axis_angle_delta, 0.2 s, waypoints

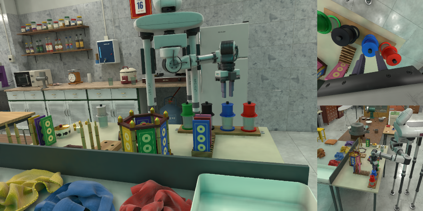R 543 250 194, 0 0 -100, -36 93 0, 30. Base. Camera 1581 -62 416, -97 -3 -24, -1 100 -8

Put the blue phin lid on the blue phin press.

position: 0.0 0.0 6.2; rotation: 0.23 -0.62 0.75 0.3; gripper: 7.1
base: 0.0 0.0 0.0
